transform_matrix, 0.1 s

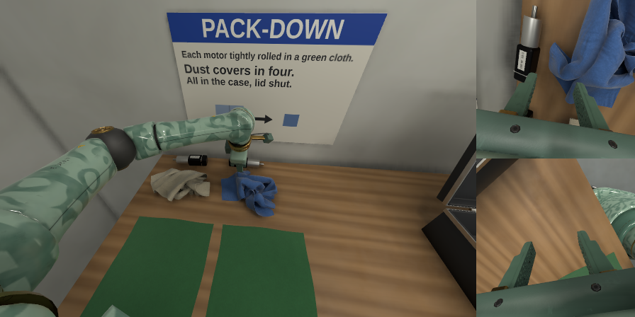R 341 -317 193, 0 0 -100, -99 10 0, 58. L 615 212 108, 36 10 -93, -90 -25 -37, 50. Base. Head 23 40. Camera 164 33 533, 70 30 -65, 39 -92 0
right matrix: -0.100 -0.995 0.000 0.341 -0.995 0.100 0.002 -0.317 -0.002 0.000 -1.000 0.193; gripper: 0.058
left matrix: 0.266 -0.896 0.355 0.615 -0.964 -0.245 0.103 0.212 -0.005 -0.370 -0.929 0.108; gripper: 0.050
base: 0.000 0.000 0.000
head: 0.400 0.702

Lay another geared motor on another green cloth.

right matrix: -0.100 -0.995 -0.001 0.341 -0.995 0.100 0.003 -0.317 -0.003 0.001 -1.000 0.193
left matrix: 0.266 -0.867 0.421 0.659 -0.964 -0.236 0.122 0.207 -0.006 -0.438 -0.899 0.085
head: 0.398 0.701
